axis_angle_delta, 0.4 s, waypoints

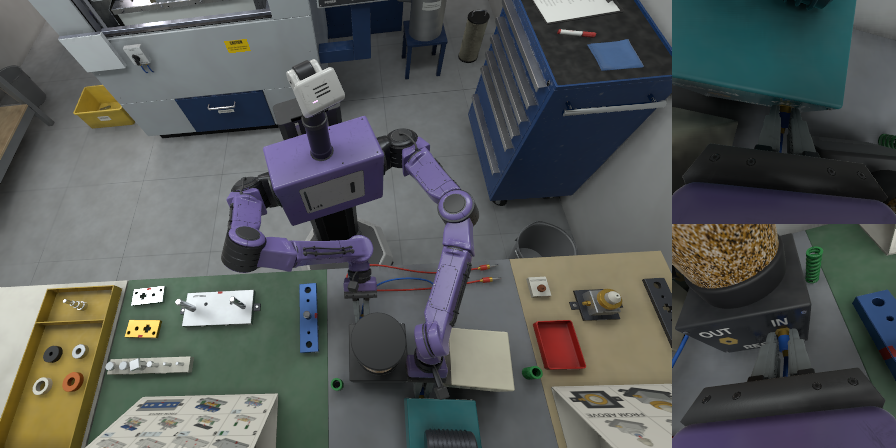R 496 -38 60, 77 -23 -59, -29 -96 0, 17. L 728 51 59, 47 -23 -85, -31 -95 8, 15. Base. Camera 703 -67 1113, -45 4 -89, 29 95 -11

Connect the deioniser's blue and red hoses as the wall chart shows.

right position: -0.7 0.2 0.5; rotation: -0.17 0.98 0.06 0.5; gripper: 3.6
left position: -0.5 0.2 0.4; rotation: 0.52 0.85 0.03 0.7; gripper: 3.0
base: 0.0 0.0 0.1
